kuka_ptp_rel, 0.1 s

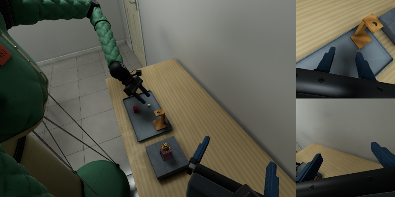R joints 3 15 39 127 79 -82 139, 606 -472 407, 79 58 -19, 60 -80 4, 110. L joints 69 47 -113 128 13 -47 -114, 559 54 117, 46 -47 -76, -72 -69 0, 46. Torso joints 890. Camera 421 -564 739, 17 69 -70, 93 -34 -11

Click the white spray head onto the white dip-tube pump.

R: PTP_REL {A1 0.02, A2 0.00, A3 -0.03, A4 -0.05, A5 -0.02, A6 0.01, A7 -0.02}
L: PTP_REL {A1 -0.85, A2 1.16, A3 -0.15, A4 -1.06, A5 -1.63, A6 2.41, A7 -0.13}
